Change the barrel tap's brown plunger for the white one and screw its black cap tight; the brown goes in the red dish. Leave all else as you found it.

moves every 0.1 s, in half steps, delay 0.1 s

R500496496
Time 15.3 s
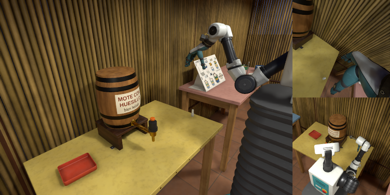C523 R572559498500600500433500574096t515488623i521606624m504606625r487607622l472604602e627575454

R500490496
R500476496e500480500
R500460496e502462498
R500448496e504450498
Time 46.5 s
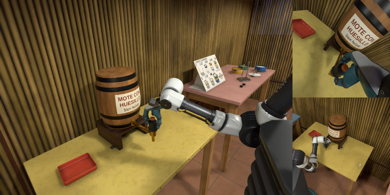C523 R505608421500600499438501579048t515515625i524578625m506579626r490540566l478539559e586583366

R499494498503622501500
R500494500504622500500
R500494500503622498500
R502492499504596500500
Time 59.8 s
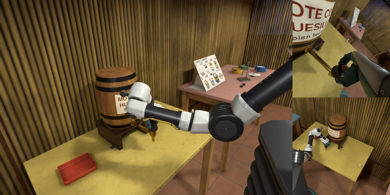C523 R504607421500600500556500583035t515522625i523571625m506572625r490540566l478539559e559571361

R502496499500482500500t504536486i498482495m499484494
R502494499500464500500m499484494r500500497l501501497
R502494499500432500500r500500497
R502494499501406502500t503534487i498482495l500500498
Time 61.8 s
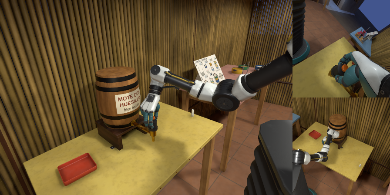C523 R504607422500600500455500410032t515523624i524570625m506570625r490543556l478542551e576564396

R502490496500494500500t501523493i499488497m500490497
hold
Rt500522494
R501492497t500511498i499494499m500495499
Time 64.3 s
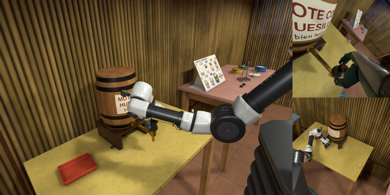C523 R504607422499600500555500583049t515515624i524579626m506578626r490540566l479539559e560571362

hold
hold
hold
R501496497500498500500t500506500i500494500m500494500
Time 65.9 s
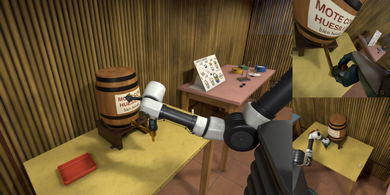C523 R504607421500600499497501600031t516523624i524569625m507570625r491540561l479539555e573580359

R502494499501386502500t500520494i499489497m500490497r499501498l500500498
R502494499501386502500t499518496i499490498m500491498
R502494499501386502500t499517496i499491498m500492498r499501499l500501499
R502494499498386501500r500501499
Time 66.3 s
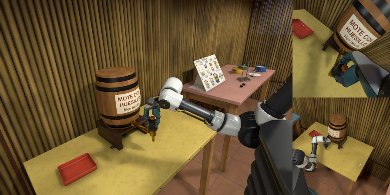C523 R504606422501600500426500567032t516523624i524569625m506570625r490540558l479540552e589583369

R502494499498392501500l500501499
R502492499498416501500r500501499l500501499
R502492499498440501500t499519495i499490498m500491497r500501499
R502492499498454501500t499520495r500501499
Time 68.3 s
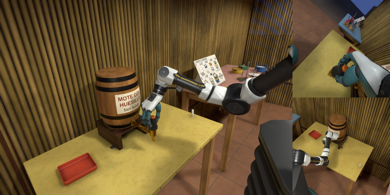C523 R504606422500600500424500436032t515523624i524569625m506570625r490543556l478542551e586568396

R502496496t502523494m500490497
Ri498489497
Rt502524493m500489496
hold
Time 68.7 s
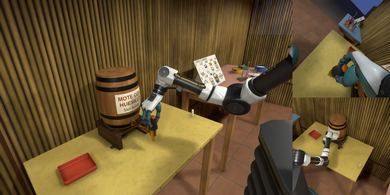C523 R505606422500600500424500436032t515523624i524569625m506570625r490543556l478542551e586568396

R501488497t502523493
R501472497
R501456497
R502444496
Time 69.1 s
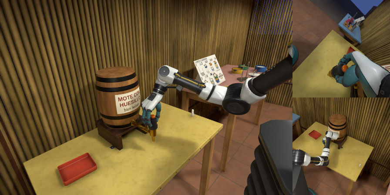C523 R505604422500600500423500436032t514523624i524569625m506570625r490543556l478542551e586568396

R511440507500504500500t503524493i498488497
R526438524500510500500
R545458543500514500500
R564484562498518501500
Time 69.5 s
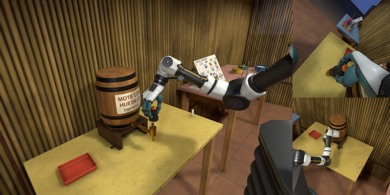C523 R507593424500600500422500438032t515523624i524569625m506570625r490543556l478542551e589565401

R567522562497520499500
R555558551500520500500
R536588532500520500500
R523600519500520500500
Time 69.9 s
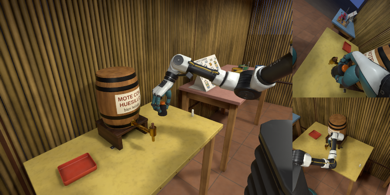C523 R519596436500600499414500449032t515523624i524569625m506570625r490543556l478542551e604560409

R512606509500520500500
R509608506503518501500
R504608502503516501500
R503606501502516499500
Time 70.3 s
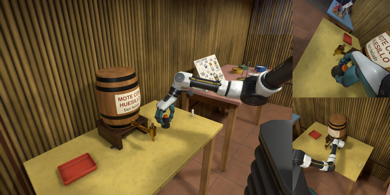C523 R522618439500600499408500461032t515523624i524569625m506570625r490543556l478542551e607565404

R501594497502516499500
R501578497502512499500
R500558496501508502500
R499534498501506502500
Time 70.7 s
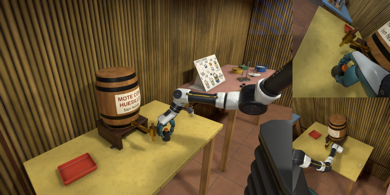C523 R523638439501600499404500471032t515523624i524569625m506570625r490543556l478542551e602571397

R501520497
R501510497502502499500
R501506497502502499500
hold
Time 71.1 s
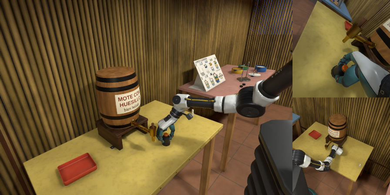C523 R522644439500600500404500474032t515523624i524569625m506570625r490543556l478542551e599572395

R501498497
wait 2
Rt501513498i499494499m500494499
R501498497500498500500t499500500i500499500m500499500
Rt500498500i500502500m500502500
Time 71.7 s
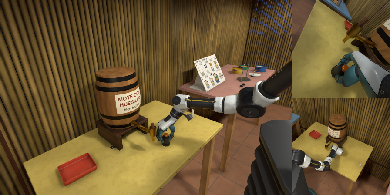C523 R522645439500600500403500474033t515522624i524569625m506570625r490543556l478542551e599572395

R501496497t500496500i500504500m500504500
R501482497t500494500i500509500m500508500r500499502l500499501
R501464497500502500500r500496504l501498505
R502448499i500504500m500503500r500499505l500499503
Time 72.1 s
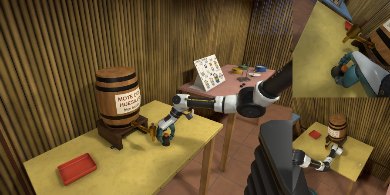C523 R522643439500600500404500474045t514517624i524576626m506577625r490543557l478542552e600572395

R501436497t501499500r500499503l501498505
R497422499r500501504l501499504
R493412500
R474408504r499500503l500500502
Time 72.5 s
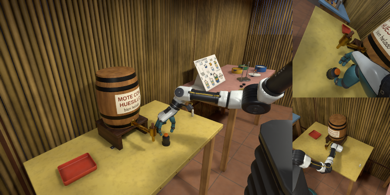C523 R522630439500600500403500474048t515515624i524578626m506578625r490541562l479539558e606570398

R453412508
R429424511r500500502l500500501
R418440504r500500501
R429446473r500499501
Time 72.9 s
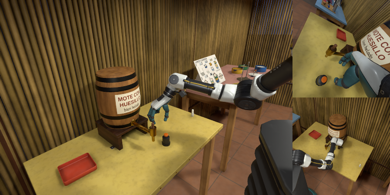C523 R512614441500600500403500474048t515515624i524578626m506578625r490541565l479539559e599567401

R453446440r500499501
R484450421
R503458421
R510470433
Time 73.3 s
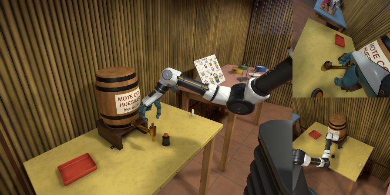C523 R503604430500600500403500474048t515515624i524578626m506578625r490540566l479539559e591569397

R509480450
R505490474
hold
R500496496
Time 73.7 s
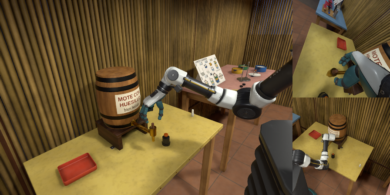C523 R505601422500600500403500474048t515515624i524578626m506578625r490540566l479539559e595572394

R501496497
hold
R501504497t500505500i500495500m500495500
R501518497
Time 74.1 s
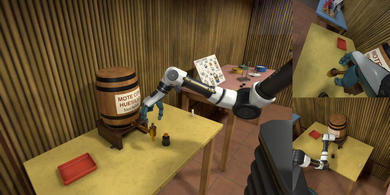C523 R505601422500600500403500474048t515515624i524578626m506578625r490540566l479539559e595572394

R501530497t500505500i500494500m500495500
R501532497t500504500i500494500m500495500
R501522497t500504500i500494500m500495500
Rt500504500i500494500m500495500
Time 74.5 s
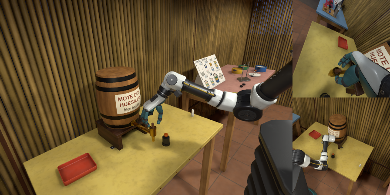C523 R505607422500600500403500474034t515521624i524570626m506571625r490540566l479539559e595574392

R501500497t500504500i500494500m500495500
Rt499504500i500494500m500495500
Rt499505500i500494500m500495500
Rt500505500i500494500m500495500
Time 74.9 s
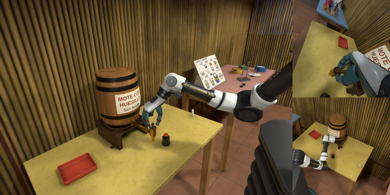C523 R505608422500600500403500474023t515526624i524562626m506564625r490540566l479539559e595574391

Rt500505500i500494500m500495500
Rt500505500i500494500m500495500
Rt500505500i500493500m500495500
Rt500505500m500495500
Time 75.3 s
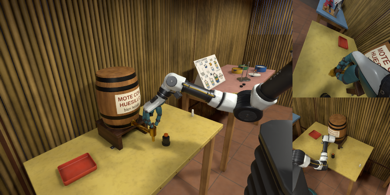C523 R505608422500600500403500474010t515532624i524555626m506558626r490540566l479539559e595574391

Rt500505500m500494500
Rt500503499i499496499m500498499
Rt501508498i499494498m500497498r500500499l500500499
Rt501509497i498494498m500497497r500500497l501500497
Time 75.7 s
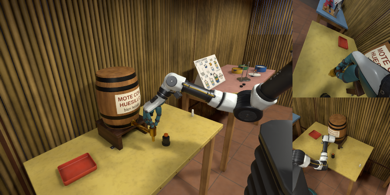C523 R505608421500600500403500474006t515533625i524552626m506556626r490540566l479539559e595574391

hold
Rt501511497i498494498m499494498r500500497
Rt501510497r500500497l501500498
Rl500500498
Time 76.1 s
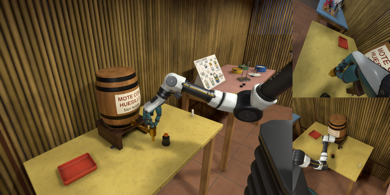C523 R505608422500600500403500474004t515535624i524551626m506556626r490540562l479539557e595574391

Ri499495498m500494497r500500497l500500498
R502494499t501510497l500500498
R502480499t501511497r500501497l500501498
R501462497i499498500m500494497l500501498
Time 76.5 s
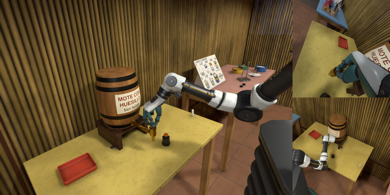C523 R505608422500600500403500474002t515534625i524548625m506555626r490540559l479540554e595574391

R499444498m500493497r500501498l500501498
R501434497t502512496r500501498
R503424489i499496498l500501499
R506420480m499492496r500501499
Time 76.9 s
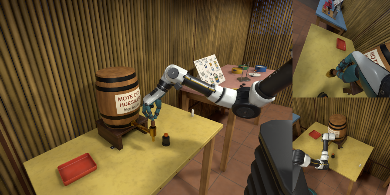C523 R505597422500600500403500474003t515536624i524550626m507556626r490541557l478541552e595572394

R506424475
R507436477
R505460485t501510497i498496499r499502500
R502484492t501508498i498497499
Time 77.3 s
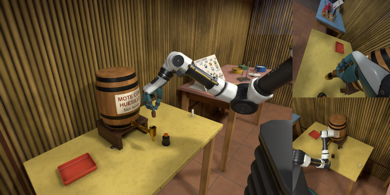C523 R506583418500600500403500474002t515536624i525550625m506556626r490542556l478541551e594569398

hold
Rt500508498
R501496497
R501496497 B502501501
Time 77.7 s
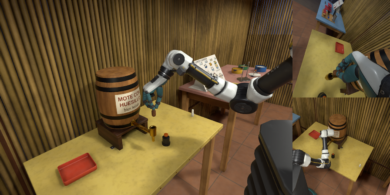C523 R506582417500600500403500474003t515535624i524550625m506556626r490543556l478541551e594569398

B508503504
B517507508
B525511512
B533514516
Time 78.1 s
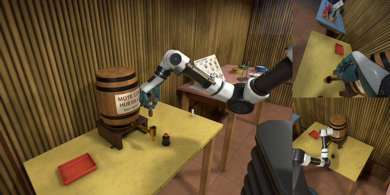C523 R500582416500600500404500473003t515535624i524550625m506556626r490543556l478541551e589569398

B539516519
B543518521
B545519522
B545519522
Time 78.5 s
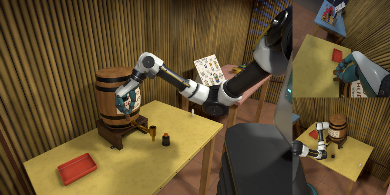C523 R474582408500600500406500467003t515535624i524550625m506556626r490543556l478541551e566569396

B543518522
B539516520
B535514517
B528512514
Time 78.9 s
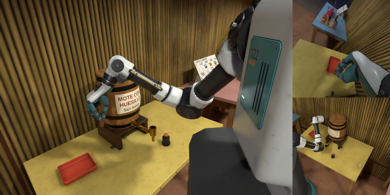C523 R448582399501600500408500461003t515535624i524550625m506556626r490543556l478541551e541569393

B521509510
B512505506
hold
hold
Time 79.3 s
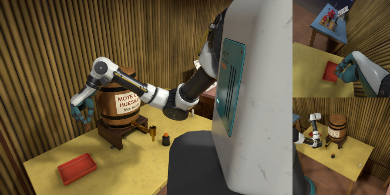C523 R437582395501600500409501459003t515535624i524550625m506556626r490543556l478541551e529569391

hold
hold
Rt499509497i499497499r500499500
hold
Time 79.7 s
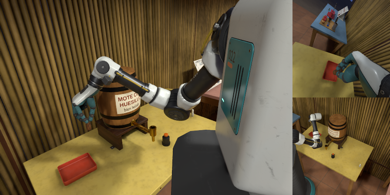C523 R438582395500600500409500459003t515535624i524550625m506556626r490543556l478541551e528569391

hold
hold
hold
R487526501500502500500
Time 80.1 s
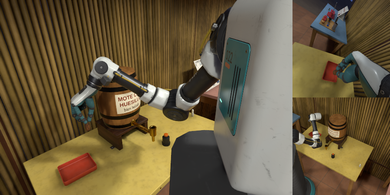C523 R437582395500600500409500459002t515536624i524550626m506556626r490543556l478541551e528569390

R470558501500506500500
R458586502500508500500
R450596505501510502500t499510497i499496499m500491496r500501500
R448600506503510501500t499511496m500491495
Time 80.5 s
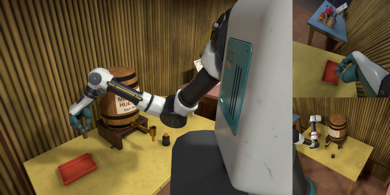C523 R431595396501600499407500463002t515536624i524550626m506556626r490543556l478541551e524572384

R451600507503510501500t500512496i499495498
R451600507501510502500r500500499
R451600507501510502500i499497499
R455588506503508501500
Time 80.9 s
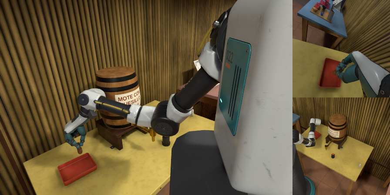C523 R421617398500600499405500469002t515536624i525549625m507556626r490543556l478541551e516573375

R463574504503508501500
R474552504
R484530502501504502500
R492512501
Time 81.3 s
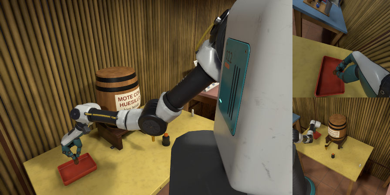C523 R414631399501600499404500473002t515536624i525549625m507556626r490543556l478541551e506569370

R497504499t500510497m499491496
Rt500508497i499498499m499492496
hold
hold
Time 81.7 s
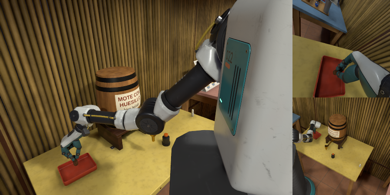C523 R413633399500600499403500474002t515536624i525549625m506556625r490543556l478541551e504568370

hold
R503514497
R504532498
R502530499
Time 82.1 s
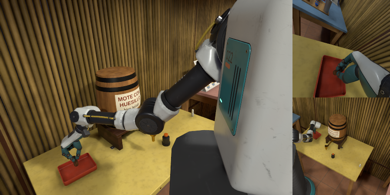C523 R413635399500600499403500474002t515536624i525550625m506556625r490543556l478541551e503568370

R500518500
R501508497
R503506497
R503500497503500501500
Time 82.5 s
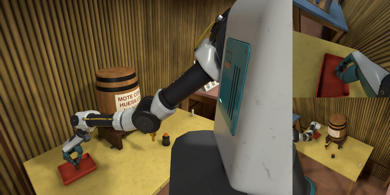C523 R413639399500600499403500474002t515536624i525550625m506556625r490543556l478541551e501566370

hold
hold
R502498499
hold
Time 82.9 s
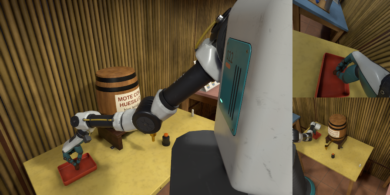C523 R413640399500600500403500474002t515535624i525550625m506556625r490543556l478541551e501566369

hold
Rt500505499i499499500m500496498
Rt500500501i500501500m500499500
R501498497500498500500t500498500i500503500m500502500
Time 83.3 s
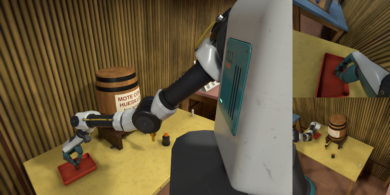C523 R413640399500600500403500474003t515535624i524550626m506556625r490543556l478541551e501566370

Rt500496500i501506501m500504500
Rt500490499i501517500m500511500r500499502l500499501
R502490499t500482499i501527499m500519499r500497503l501497503
R504464498t500488500i500519499m500514500r500498506l501498505
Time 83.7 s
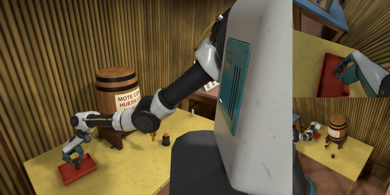C523 R413640399500600500404500473019t515527624i525558627m506564625r490542557l478541552e500565370

R506436498500502500500t500495500i499511499m500507500r500499504
R519416494
R536406492r500500502l500500502
R549404488r500500502
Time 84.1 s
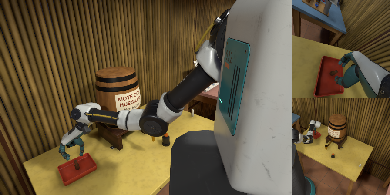C523 R415627399500600500403500474041t515519624i524574625m506575625r490541562l479539556e506570370

R554406489r500500502l500500502
R557406487r500500502
R557406487r500500502l501500502
R556408488r500500502
